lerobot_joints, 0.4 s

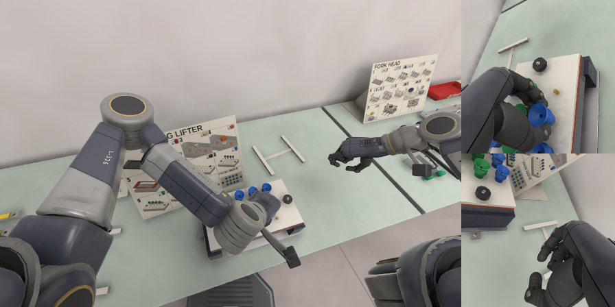R joints 85 75 -82 89 108 -79 -64, 421 -363 193, 1 0 -100, 42 91 1, 7, tips 17 30 107, 18 63 108, 7 43 74, -10 40 66, -21 39 59. L joints -4 86 -110 120 37 -75 97, 273 -102 145, 0 -2 -100, -77 64 -1, 20, tips 14 -28 124, 24 -63 126, 6 -64 125, -10 -43 56, -22 -42 51. Torso joints 669. Base. Head 0 52. Camera 108 -2 673, 61 0 -79, 0 -100 0
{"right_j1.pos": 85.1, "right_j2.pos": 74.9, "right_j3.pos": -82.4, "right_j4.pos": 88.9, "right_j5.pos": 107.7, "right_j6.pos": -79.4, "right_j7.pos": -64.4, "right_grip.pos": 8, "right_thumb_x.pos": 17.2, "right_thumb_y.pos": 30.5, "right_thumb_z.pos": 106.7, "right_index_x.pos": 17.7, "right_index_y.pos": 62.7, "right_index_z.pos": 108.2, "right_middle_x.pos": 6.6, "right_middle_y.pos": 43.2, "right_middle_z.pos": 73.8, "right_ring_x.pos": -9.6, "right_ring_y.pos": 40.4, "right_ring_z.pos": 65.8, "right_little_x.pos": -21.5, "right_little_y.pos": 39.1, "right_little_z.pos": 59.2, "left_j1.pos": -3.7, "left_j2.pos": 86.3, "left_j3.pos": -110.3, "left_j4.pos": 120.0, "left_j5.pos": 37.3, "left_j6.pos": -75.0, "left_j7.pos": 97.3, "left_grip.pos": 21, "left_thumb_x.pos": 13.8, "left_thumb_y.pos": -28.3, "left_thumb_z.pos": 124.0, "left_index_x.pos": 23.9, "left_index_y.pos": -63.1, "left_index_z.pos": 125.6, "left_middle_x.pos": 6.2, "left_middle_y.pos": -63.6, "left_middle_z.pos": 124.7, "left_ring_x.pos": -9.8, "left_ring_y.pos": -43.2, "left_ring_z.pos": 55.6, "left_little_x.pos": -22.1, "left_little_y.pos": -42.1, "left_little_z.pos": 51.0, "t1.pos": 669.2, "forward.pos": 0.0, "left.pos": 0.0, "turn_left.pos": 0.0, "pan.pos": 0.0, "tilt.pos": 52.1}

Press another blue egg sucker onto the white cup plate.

{"right_j1.pos": 85.0, "right_j2.pos": 74.9, "right_j3.pos": -82.5, "right_j4.pos": 88.8, "right_j5.pos": 107.7, "right_j6.pos": -79.4, "right_j7.pos": -64.5, "right_grip.pos": 8, "right_thumb_x.pos": 17.3, "right_thumb_y.pos": 30.4, "right_thumb_z.pos": 106.7, "right_index_x.pos": 17.7, "right_index_y.pos": 62.9, "right_index_z.pos": 107.9, "right_middle_x.pos": 6.6, "right_middle_y.pos": 43.4, "right_middle_z.pos": 73.3, "right_ring_x.pos": -9.7, "right_ring_y.pos": 40.4, "right_ring_z.pos": 65.6, "right_little_x.pos": -21.4, "right_little_y.pos": 39.3, "right_little_z.pos": 59.4, "left_j1.pos": -4.1, "left_j2.pos": 84.6, "left_j3.pos": -113.0, "left_j4.pos": 118.7, "left_j5.pos": 34.3, "left_j6.pos": -73.8, "left_j7.pos": 98.6, "left_grip.pos": 5, "left_thumb_x.pos": 16.3, "left_thumb_y.pos": -47.3, "left_thumb_z.pos": 118.0, "left_index_x.pos": 22.0, "left_index_y.pos": -52.3, "left_index_z.pos": 122.6, "left_middle_x.pos": 6.0, "left_middle_y.pos": -56.7, "left_middle_z.pos": 121.7, "left_ring_x.pos": -9.9, "left_ring_y.pos": -43.4, "left_ring_z.pos": 55.5, "left_little_x.pos": -21.6, "left_little_y.pos": -41.5, "left_little_z.pos": 51.2, "t1.pos": 669.4, "forward.pos": -0.2, "left.pos": 0.0, "turn_left.pos": 0.0, "pan.pos": -0.1, "tilt.pos": 52.0}
